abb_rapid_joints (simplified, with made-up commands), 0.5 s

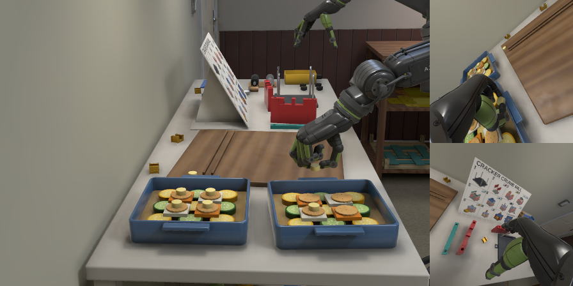R joints 114 7 -87 103 -103 95 -85, 420 70 1117, 0 0 -100, 100 0 0, 96, tips 15 -12 123, 21 106 124, 4 106 125, -13 107 122, -28 104 102. L joints 69 125 -90 94 113 -36 -18, 219 679 948, 1 -1 -100, -93 -36 -1, 6, tips 18 -31 106, 18 -61 108, 7 -44 68, -10 -41 60, -22 -40 55. Torso joints 411. Base. Camera -110 1729 1367, 45 -84 -31, -88 -47 -2
T_ROB_R: MoveAbsJ [113.7,7.1,-86.6,102.7,-102.6,94.6,-85.4], v10, fine, tool0;
T_ROB_R: g_MoveTo 96.0;
T_ROB_R: Set_thumb [15.0,-12.0,123.1];
T_ROB_R: Set_index [21.1,105.6,124.2];
T_ROB_R: Set_middle [4.0,106.3,125.3];
T_ROB_R: Set_ring [-12.5,106.7,121.6];
T_ROB_R: Set_little [-28.1,104.4,102.2];
T_ROB_L: MoveAbsJ [69.4,124.7,-90.0,94.5,112.6,-36.0,-18.0], v10, fine, tool0;
T_ROB_L: g_MoveTo 6.4;
T_ROB_L: Set_thumb [17.5,-31.1,105.9];
T_ROB_L: Set_index [17.9,-61.4,107.9];
T_ROB_L: Set_middle [6.5,-43.5,68.1];
T_ROB_L: Set_ring [-9.8,-40.9,60.1];
T_ROB_L: Set_little [-21.6,-40.4,54.6];
Set_torso [411.0];
Set_base [0.0,0.0,0.0];

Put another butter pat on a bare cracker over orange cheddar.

T_ROB_R: MoveAbsJ [113.7,7.2,-86.5,102.7,-102.6,94.6,-85.4], v10, fine, tool0;
T_ROB_R: Set_thumb [14.9,-12.0,123.1];
T_ROB_L: MoveAbsJ [75.4,118.1,-94.8,75.5,118.3,-40.1,-27.5], v200, fine, tool0;
T_ROB_L: g_MoveTo 4.0;
T_ROB_L: Set_thumb [17.2,-32.1,105.1];
T_ROB_L: Set_index [18.3,-58.7,106.5];
T_ROB_L: Set_middle [6.5,-43.6,68.3];
T_ROB_L: Set_ring [-9.9,-40.6,60.2];
T_ROB_L: Set_little [-20.5,-39.9,55.3];
